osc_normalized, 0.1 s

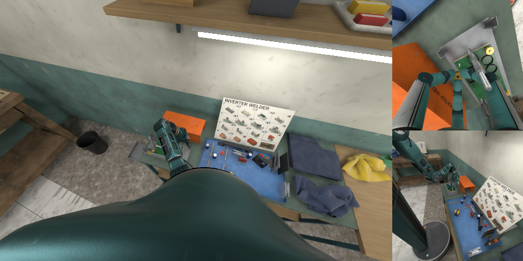R 460 185 83, 4 1 -100, -40 92 -1, 11, tips 0 -14 151, 13 8 151, -11 6 151. Base. Camera 99 13 843, 53 10 -84, 19 -98 0

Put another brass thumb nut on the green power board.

[0.003, 0.000, -0.047, -0.003, 0.013, 0.001, 0.75, 0.000, 0.000, 0.000, 0.000, 0.000, 0.000, 0.000, 0.000, 0.000, 0.000, 0.000, 0.000]
